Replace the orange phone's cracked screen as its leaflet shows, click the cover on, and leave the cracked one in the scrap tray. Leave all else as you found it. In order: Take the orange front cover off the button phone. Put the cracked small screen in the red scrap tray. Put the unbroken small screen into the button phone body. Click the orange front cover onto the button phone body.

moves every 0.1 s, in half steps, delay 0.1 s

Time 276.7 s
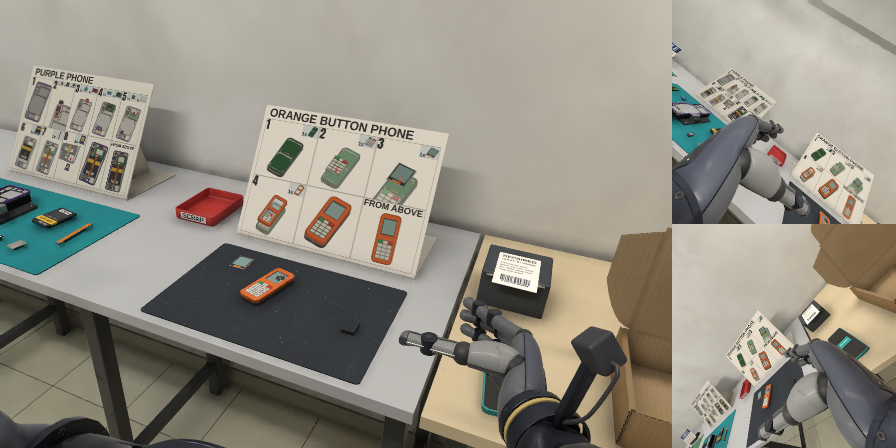C527 R534588361429507571571517569096t515488623i521606624m504606625r487607622l472604602e515651289 L373584416589512543539527412096t515512623i521394624m504394625r487393622l472396602e336649323

hold
B505500497
B516500488
B531499477
R504504508 B543499468
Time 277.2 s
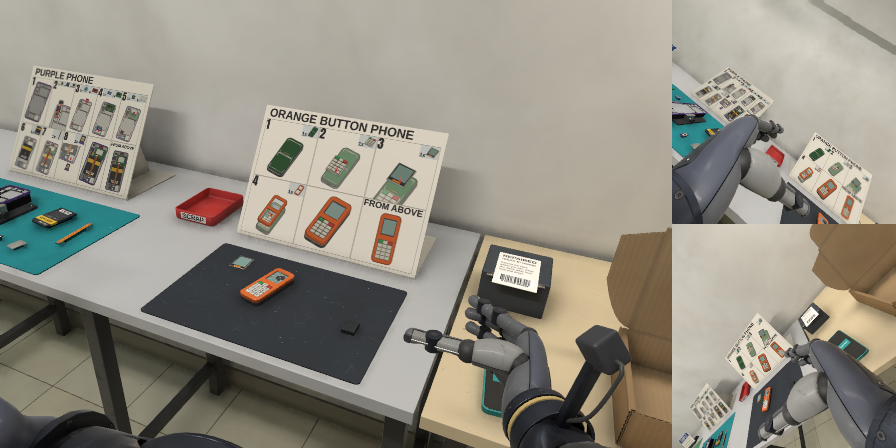C527 R536587362431507572572516567096t515488623i521606624m504606625r487607622l472604602e516651291 L377584421590512541537527411096t515512623i521394624m504394625r487393622l472396602e337649328

L505504509 B552498464
R502502501 B555498460
B553498462
B546499467
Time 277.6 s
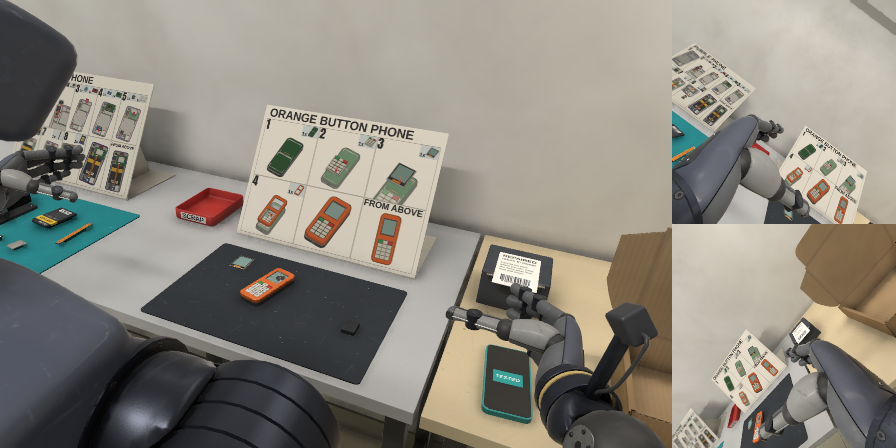C527 R550588372440507580579517558096t515488623i521606624m504606625r487607622l472604602e521651301 L400584449594512531527527407096t515512623i521394624m504394625r487393622l472396602e348649358

B536499475
B522499484
R498496496 L495496493
R497496495
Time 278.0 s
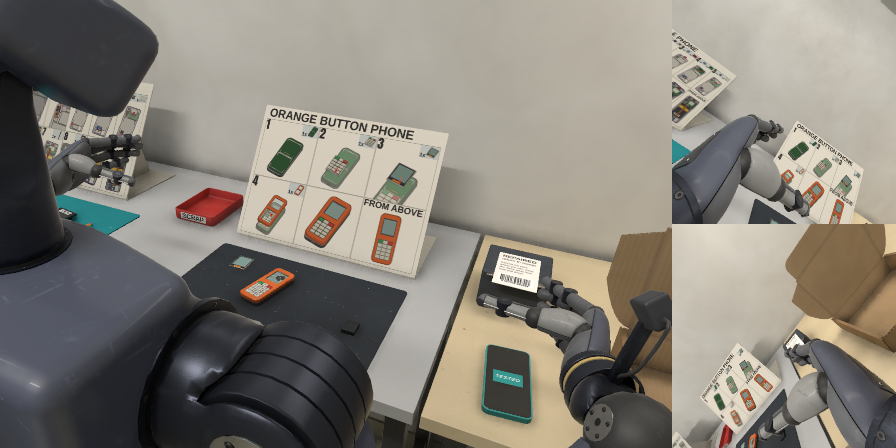C527 R560588377445507584583517553096t515488623i521606624m504606625r487607622l472604602e526651309 L414585464596512524520527406096t515512623i521394624m504394625r487393622l472396602e358649379

hold
hold
hold
hold
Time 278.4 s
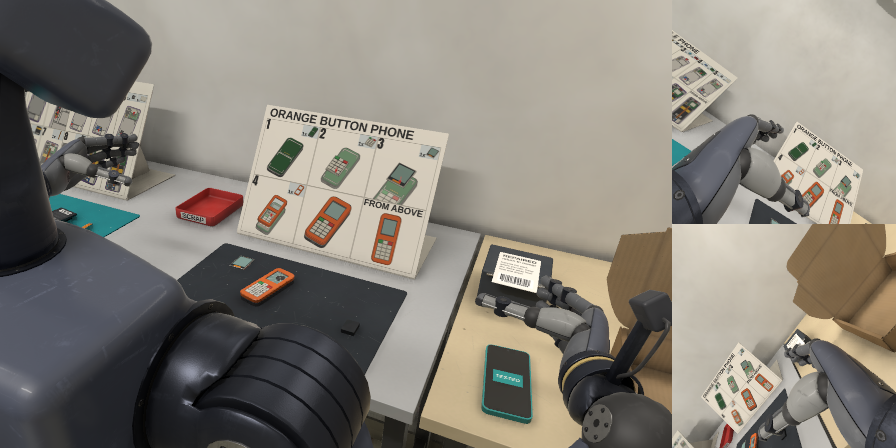C527 R559588376445507583583517553096t515488623i521606624m504606625r487607622l472604602e526651309 L413584462596512524521527406096t515512623i521394624m504394625r487393622l472396602e358649379

hold
hold
hold
hold
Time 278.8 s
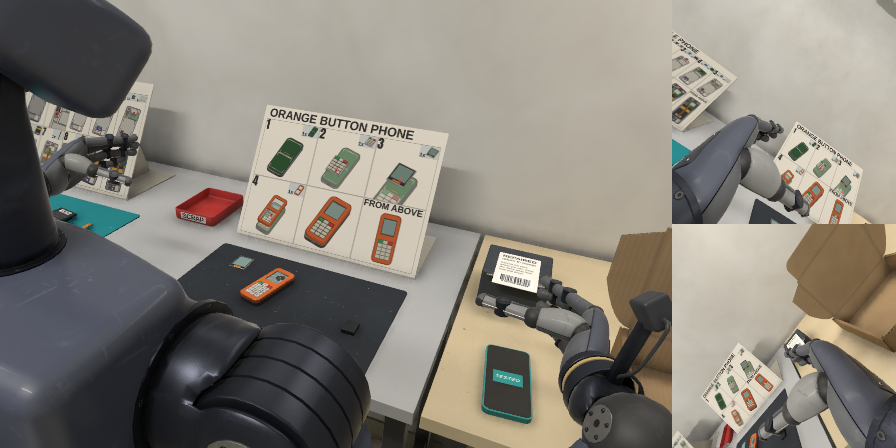C527 R559588376445507583583517553096t515488623i521606624m504606625r487607622l472604602e526651309 L413584462596512524520527406096t515512623i521394624m504394625r487393622l472396602e358649379

Ri499500500m500496500
Ri497500500m500476497r500484501l500495502
Ri496500500m501449480r500456492l502471507
Ri495500500m502444456r502437465l506442492
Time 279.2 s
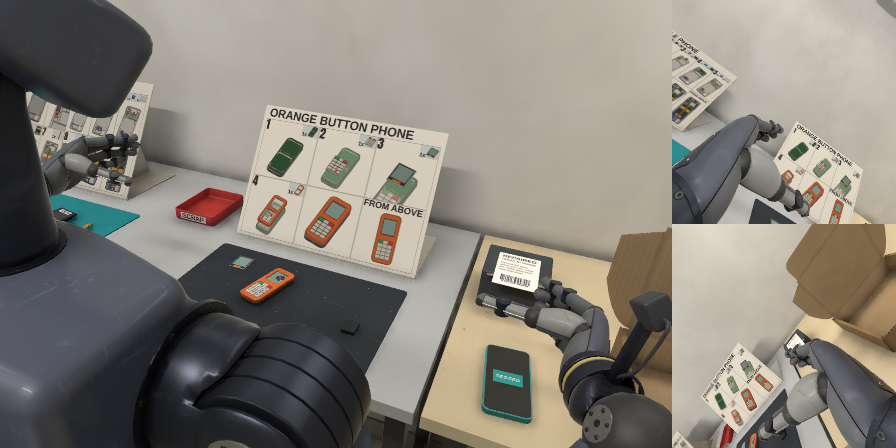C527 R559588376445507583583517553096t515488623i520606624m504599625r487604622l472603603e526651309 L413584462596512524520527406096t515512623i521394624m504394625r487393622l472396602e358649379

Rm502464456r503451448l507441464
Rm501487472r502477456l505465455
Rm501497491r501496479l501492465
Rm500499495l500500488
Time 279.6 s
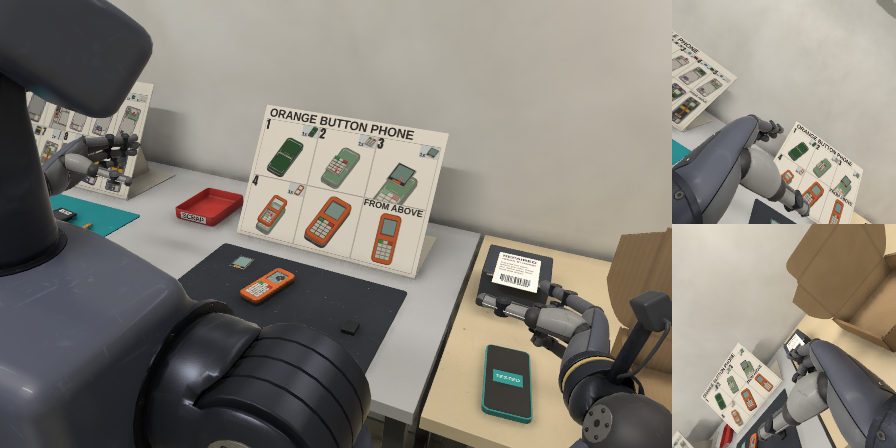C527 R559588376445507583583517553072t515488623i515605624m506544579r490540572l479538569e526651309 L413584462596512524520527406096t515512623i521394624m504394625r487393622l472396602e358649379

Rr500500498l501500498
Rr500501496l501500497
Rl500501497 Lt511493502i500495498m500498500
Rr500500498 Lt543468499i502485493m500490498r500495498l499499499
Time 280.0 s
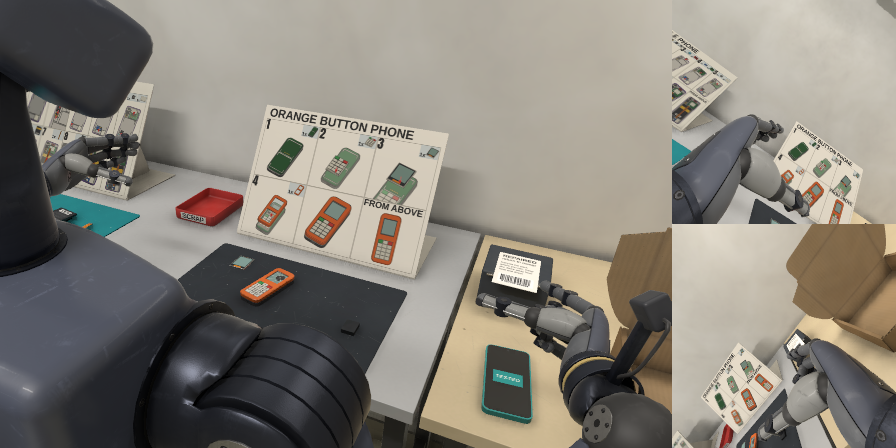C527 R559588376445507583583517553072t515488623i515605624m506544575r490540568l479539562e526651309 L413584462596512524520527406096t515512623i521394624m504394625r487393622l472396602e358649379

Lt559437483i504470481m500476494r498486495l496494496
Lt546414463i505471479m500461483r496472485l492487489
Lt503412452i504475478m500465480r496470480l490485487
Lt484443466m501482487r497479484l492487487
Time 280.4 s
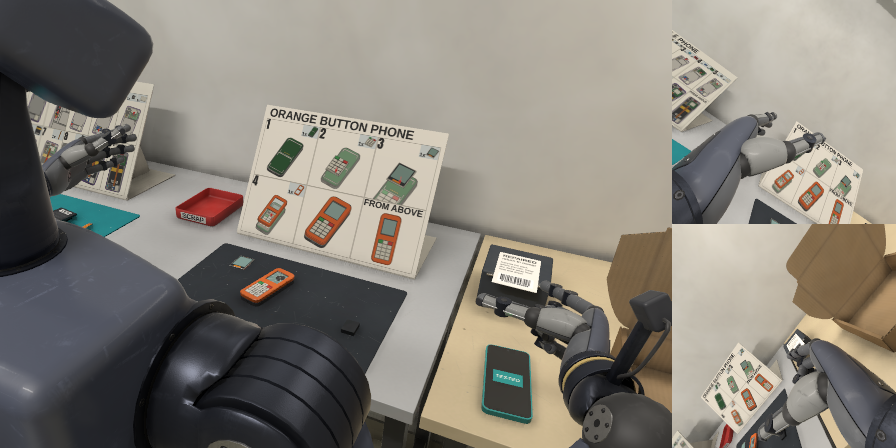C527 R559588376445507583583517553072t515488623i515605624m506544575r490540566l479539560e526651309 L413584462596512524520527406062t580440600i525366607m504361615r485372613l467389598e358649379

Lt482475486i501496496m501492492r499493494
Lt489494499m500501501l498495495
Lt493504507i501512512m500539520r500516511l499500500
Lt488511514i502521517m500593509r504568517l504534515
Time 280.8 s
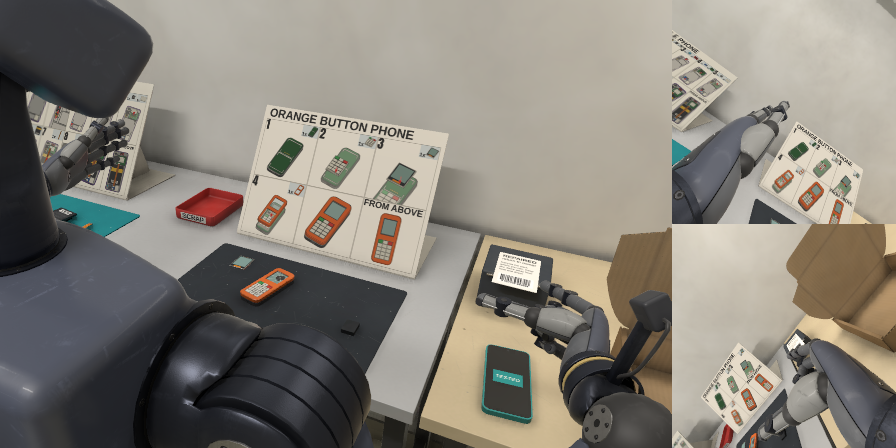C527 R559588376445507583583517553072t515488623i515605624m506544575r490540566l479539560e526651309 L413584462596512524520527406030t560400577i527359600m504350606r483360602l461380589e358649379

Lt482518516i503521516m501605465r507600483l513574502
Lt479517511i501521512m501570443r506584450l516578468
Lt484511506i500513507m501522450r504538441l508548451
Lt492503499i500509504m500501480l505513465
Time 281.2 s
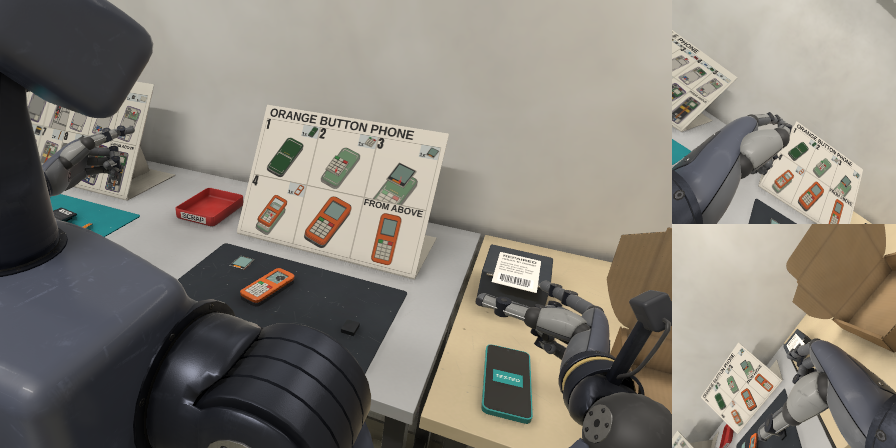C527 R559588376445507583583517553072t515488623i515605624m506544575r490540566l479539560e526651309 L413584462596512524520527406000t541415594i529381618m505459585r489458593l473451593e358649379

Lt497503500m500499493l503499486
Lt500502501r500499497l501499495
Lt500503501l501499497
Lm500500499
